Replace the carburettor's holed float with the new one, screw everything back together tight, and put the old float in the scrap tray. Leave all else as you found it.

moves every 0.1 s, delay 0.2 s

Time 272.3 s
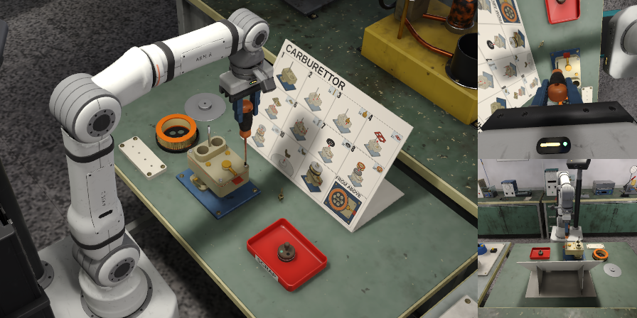C547 R504751523500600500412500452031e435689460

R499504500499563500500
R499504501499559500500
R500504501499539500500
R500504500500518500500
hold
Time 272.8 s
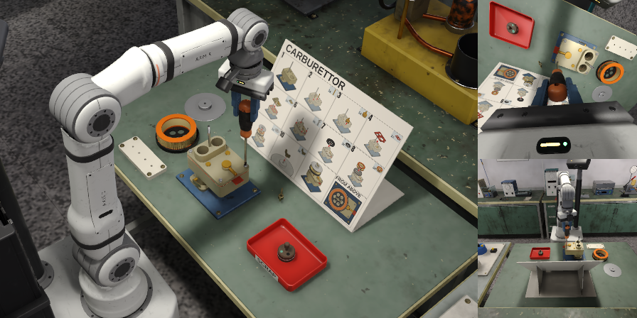C547 R503751523500600500414500551031e435689460

hold
hold
R500500501
R500497500500496500500
R501496500500476500500
R501496500500454500500
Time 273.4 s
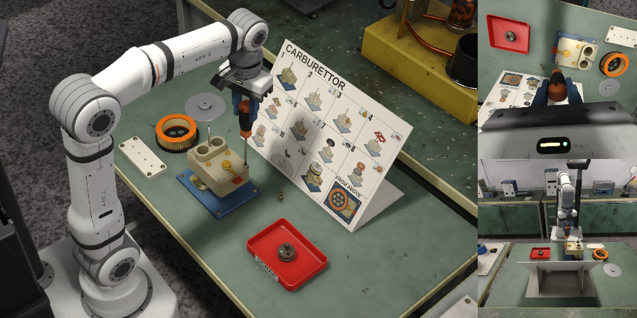C547 R503751523500600500418500557031e435689460

R501499500500441501500
R501500500500438501500
R501500499500438501500
R501499500500438500500
R501500500500438500500
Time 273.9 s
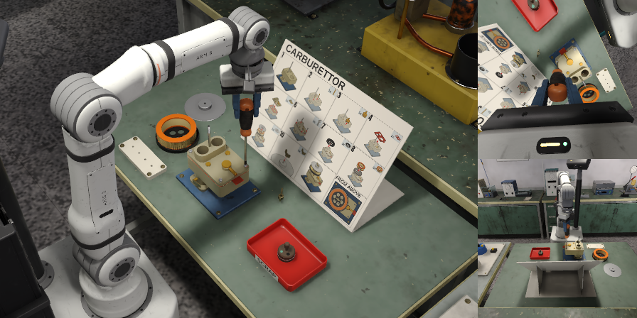C547 R504750523500600500403500476031e435689460

R501500501501438501500
R500500501500438501500
R500500501500437501500
R500499501500437500500
R500499501501438500500
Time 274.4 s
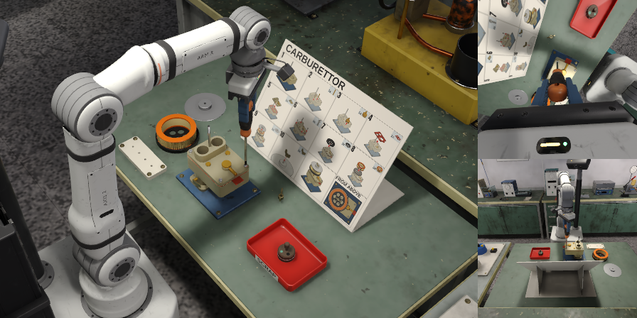C547 R504750523500600500474500403031e435689461

R500499501500438500500
R499500501500438501500
R500500501500437501500
R500500500500437501500
R499499500500438500500
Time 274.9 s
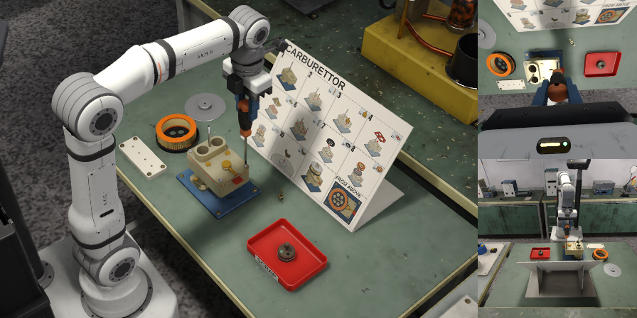C547 R504750524500600500573500432031e435689461

R498500500500438500500
R498500500501438500500
R499500500501437501500
R499499500500437501500
R500500500500441500500
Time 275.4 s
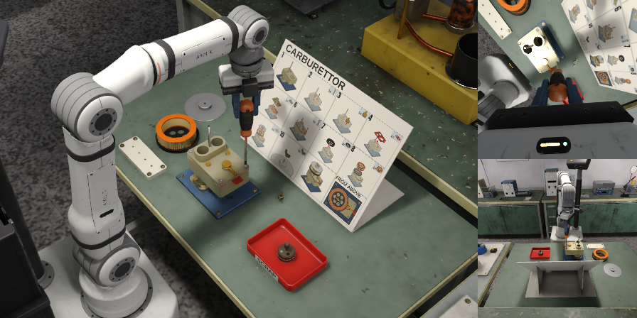C547 R503750524500600500595500532031e435689461

R499503499500462500500
R500506499500488500500
R500506500500521500500
R501503501500546500500
R501503501500560499500
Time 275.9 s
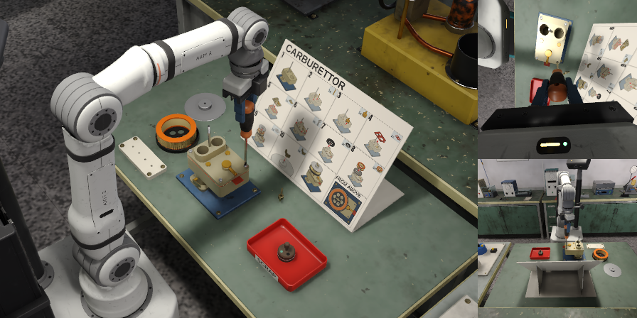C547 R503751524500600500557500582031e435689461

R501503501500563500500
R501503500500563499500
R502503500500564500500
R502503500500564500500
R502503500500564500500
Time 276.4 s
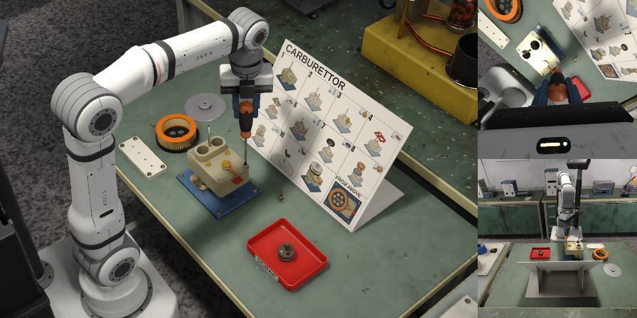C547 R503751524500600500600500495031e435689461

R501503500500563499500
R501503499500563499500
R501503499500563499500
R501503499500564499500
R500503499499564499500
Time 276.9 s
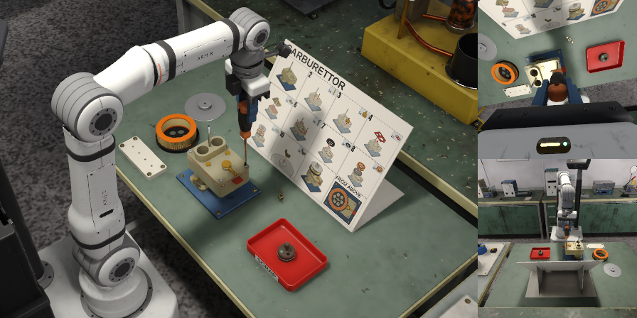C547 R504751523500600500543500410031e435689461

R500503499499564500500
R500503499500563500500
R500503499500563500500
R499503500499563499500
R499503500499564500500
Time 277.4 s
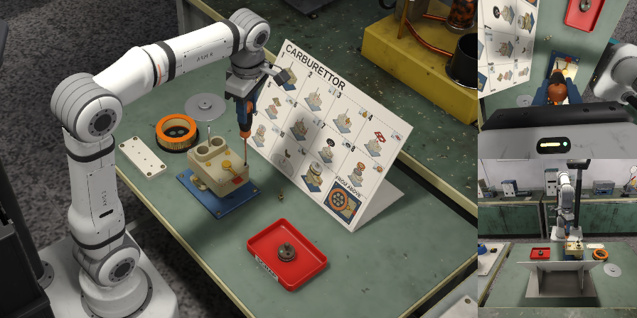C547 R504751523500600500440500420031e435689461

R499503500499564500500
R499503500500564500500
R499503500500563500500
R499503500500559500500
R500503501500539500500
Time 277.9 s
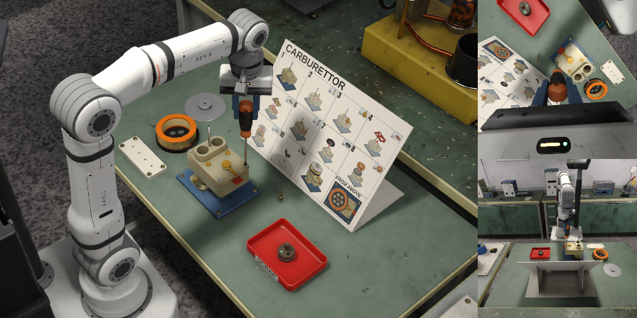C547 R503751523500600500401500515031e435689460

R500503501499518500500
hold
R500503500500501500500
hold
R500501500
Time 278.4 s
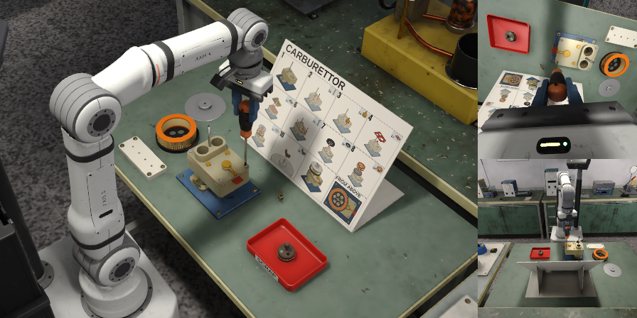C547 R503751523500600500418500557031e435689460

R501498500
R501496500500488501500
R501496500500465500500
R500498500500446500500
R500500500500438500500
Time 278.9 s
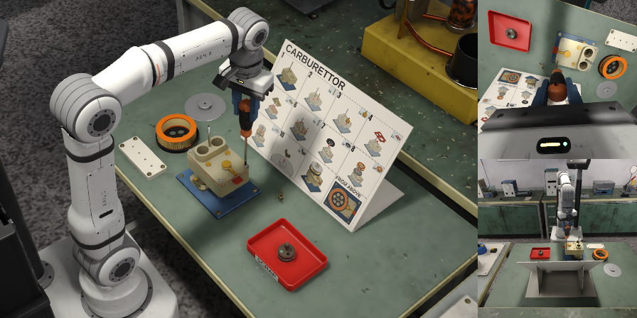C547 R503751523500600500412500547031e435689460

R501500499500437501500
R502500500500438501500
R501499500500438501500
R500499501500438501500
R500499500501438501500
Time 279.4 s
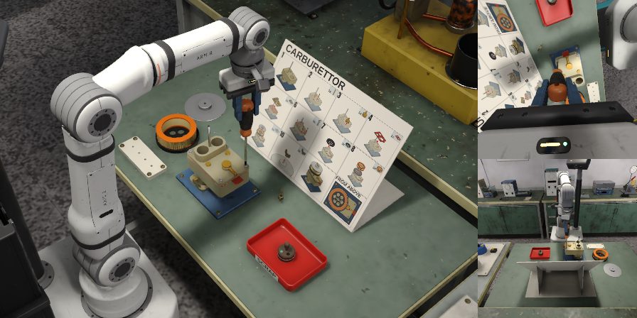C547 R504750523500600500415500447031e435689460

R501500501501438501500
R501500501500437500500
R500500501500437500500
R500500501500438500500
R500500500500438501500
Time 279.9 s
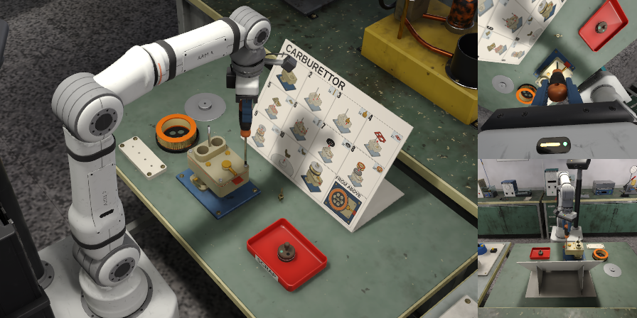C547 R504750523500600500507500400031e435689461

R499499501500438501500
R499499501500437501500
R499499501501437500500
R499500500501438500500
R499500500501438500500
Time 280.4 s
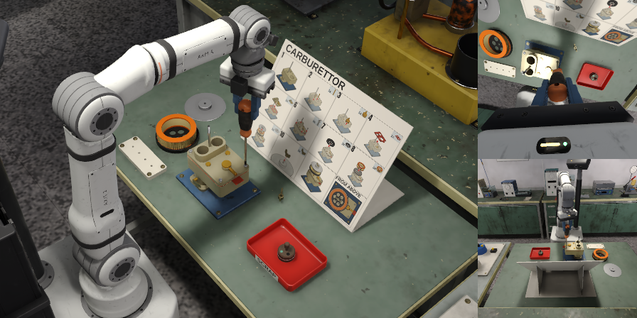C547 R504750524500600499591500459031e436689461

R499500500500438500500
R499500500500437500500
R499499499500438500500
R499501499500451501500
R499505500500473500500
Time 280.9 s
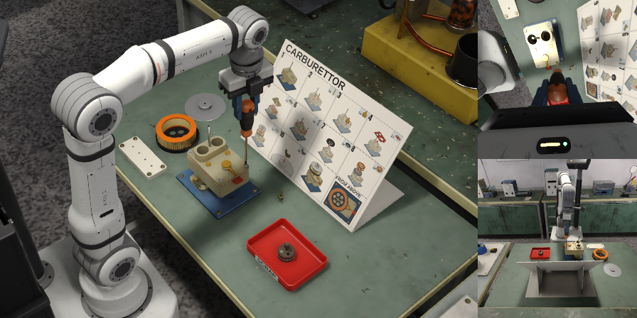C547 R503750524500600500579500561031e435689461

R500507500500504500500
R500504500500535500500
R501503501500555500500
R502503501500562500500
R502503501500563500500
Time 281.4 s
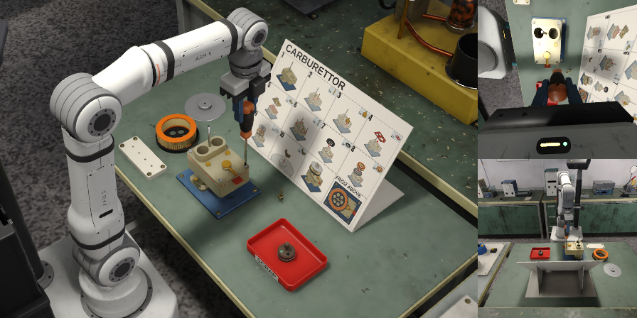C547 R503751523500600500577500564031e435689460

R502503500500564500500
R501503500500564499500
R501503500500564499500
R501503499500564499500
R502503500500564500500
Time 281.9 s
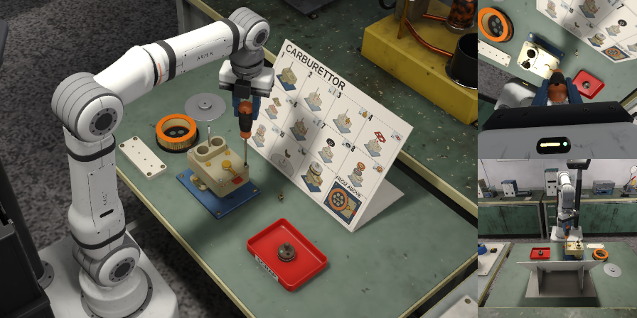C547 R504751524500600500593500463031e435689461

R501503499500563500500
R501503499500563500500
R500503499500564499500
R500503499499564499500
R500503499499563500500
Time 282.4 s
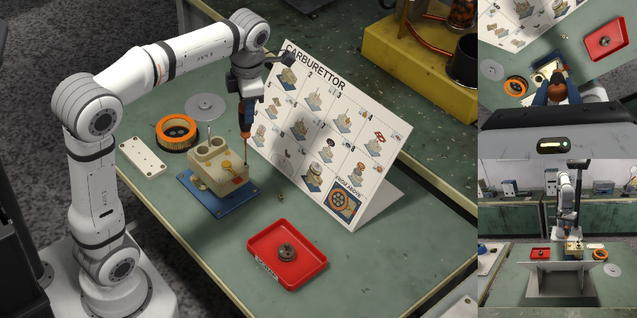C547 R504752523500600500512500401031e435689461

R500503499500563500500
R500503499500564500500
R499503500499564500500
R499503500499564500500
R499503500499563500500
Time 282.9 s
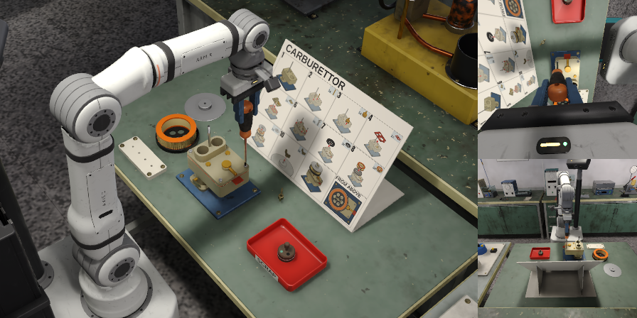C547 R504752523500600500418500443031e435689460

R499503500500563500500
R499503501500564500500
R499503501499551500500
R500503501500528500500
hold
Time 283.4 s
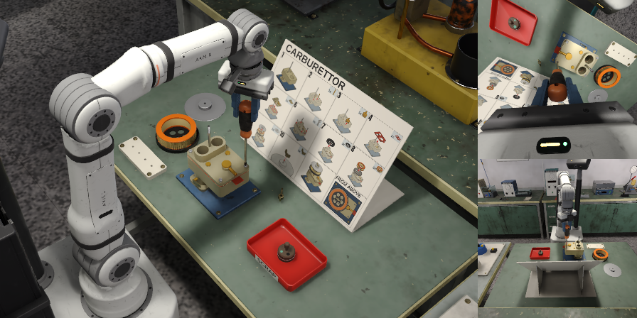C547 R503752523500600500411500545031e435689460

hold
hold
R500500500
R500496500500497500500
R500496500500477500500
R501497500500454500500
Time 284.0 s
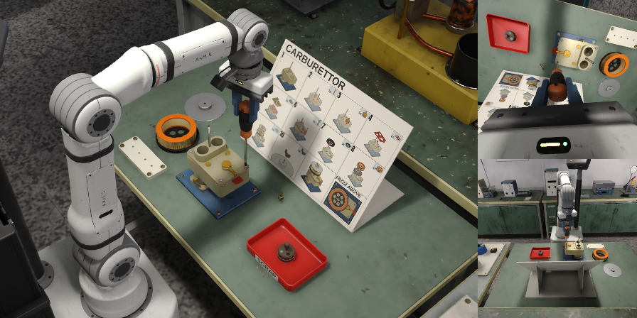C547 R503752523500600500417500556031e435689460

R501499500500441501500
R501499500500438501500
R501500500500438501500
R501500500501438500500
R501500500501438500500
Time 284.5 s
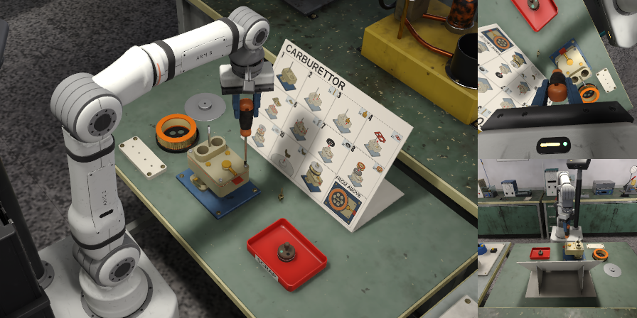C547 R504750523500600500403500476031e435689460

R501499500500437501500
R501500501500437501500
R501500501500438501500
R500500501500438500500
R499499501500438500500
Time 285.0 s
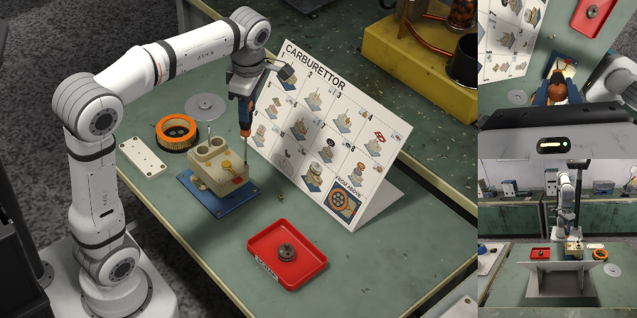C547 R504751523500600500475500403031e436689461

R499500501500437500500
R500499500500437501500
R500499500501438501500
R499500501501438501500
R499500501500438500500
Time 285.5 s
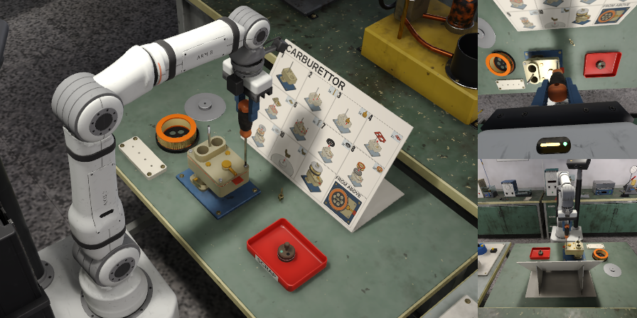C547 R504750523500600500574500432031e435689461

R498499500500437500500
R499499500500438500500
R499500500501438500500
R499500500500438500500
R499500499500441501500
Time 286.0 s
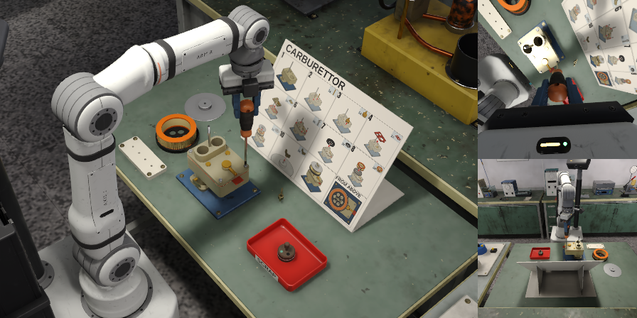C547 R503750524500600500595500532031e435689461

R500503499500461501500
R500506500500488500500
R500506500500521499500
R500503501500546499500
R502503501500560500500
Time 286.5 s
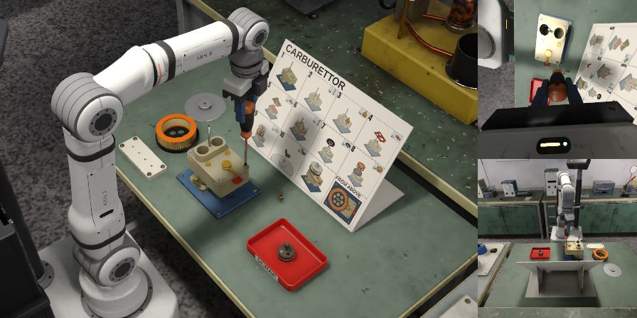C547 R503752524500600500558500582031e435689461

R502503501500563500500
R502503500500563500500
R501503500500563499500
R501503500500564499500
R501503500500564499500
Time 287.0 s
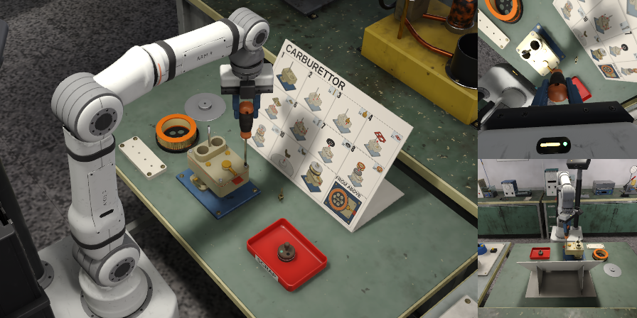C547 R504752524500600500600500495031e435689461

R501503499500564500500
R502503499500563500500
R501503499500563500500
R501503499499563499500
R500503499499564499500
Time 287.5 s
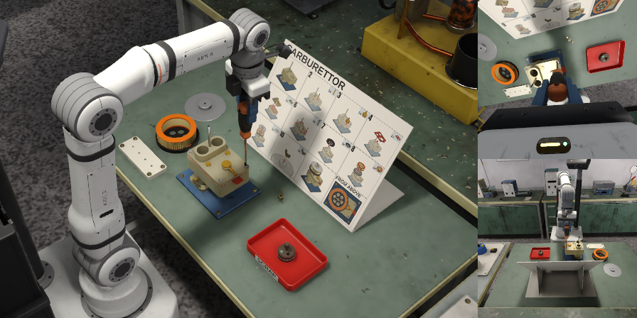C547 R504752523500600500543500410031e435689461

R500503499499564500500
R500503499500564500500
R500503499499563500500
R499503500499563499500
R499503500499563499500
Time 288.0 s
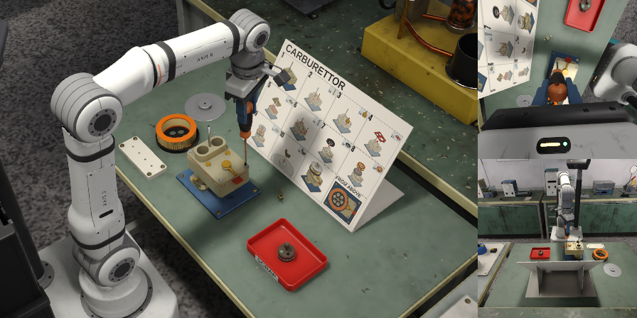C547 R504752523500600500440500420031e435689461

R499503500500564499500
R499503500500564500500
R500503500500564500500
R499503501500559500500
R500503501500539500500
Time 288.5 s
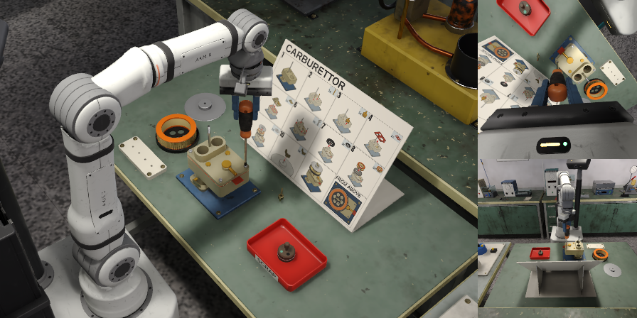C547 R503752523500600500401500515031e435689460

R500503501500517500500
hold
R500503500
R500503500500501500500
hold
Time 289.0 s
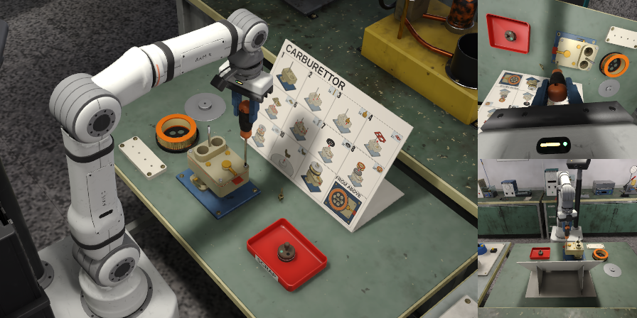C547 R503752523500600500417500556031e435689460

hold
R500500500
R500497500500497500500
R501496500500477500500
R501496500500454501500
R501499500500441501500
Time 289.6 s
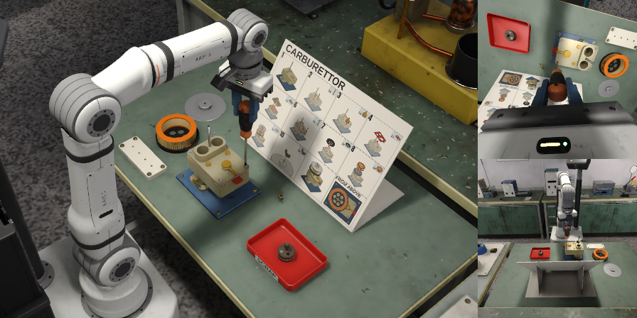C547 R503751523501600500416500554031e435689460

R501500500500438501500
R501500499500437500500
R501499500500437500500
R501500500501438501500
R501500501500438501500
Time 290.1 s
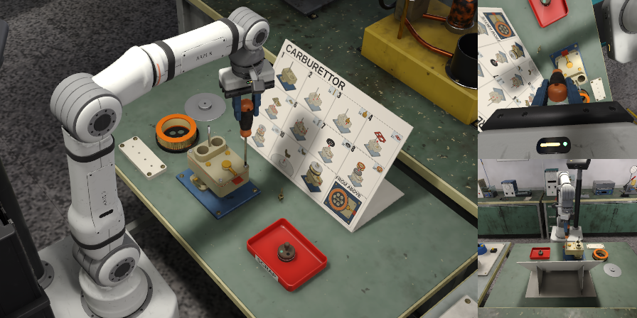C547 R504751523500600500410500456031e435689460

R501500501500438501500
R500499501500438500500
R500499501501438501500
R500500501500437501500
R500500501500437500500
